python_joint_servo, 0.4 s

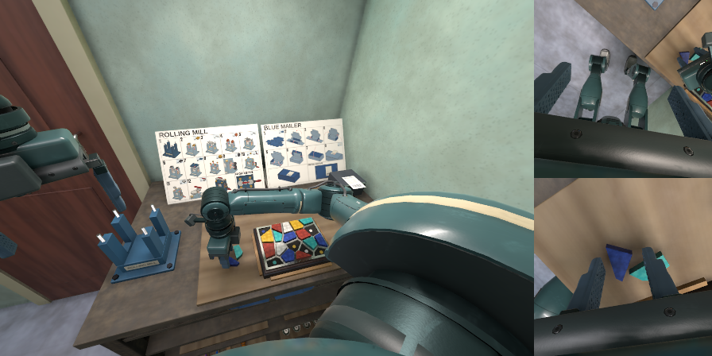R joints 50 41 -63 113 63 -100 14, 398 -166 46, 0 0 -100, 75 -67 0, 43. L joints 112 21 -85 94 -68 101 -104, 414 44 336, 0 0 -100, 0 -100 0, 110. Torso joints 409. Base. Head -41 35. Camera 96 -58 534, 62 -54 -57, -66 -75 0
right.servo_j([0.876, 0.721, -1.099, 1.969, 1.094, -1.737, 0.242])
right.gripper.move(0.043)
left.servo_j([1.959, 0.371, -1.482, 1.636, -1.189, 1.767, -1.821])
left.gripper.move(0.110)
torso.move(0.409)
base.move(0.000, 0.000, 0.000)
head.move(-0.716, 0.610)

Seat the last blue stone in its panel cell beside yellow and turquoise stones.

right.servo_j([0.867, 0.718, -1.103, 1.969, 1.083, -1.726, 0.245])
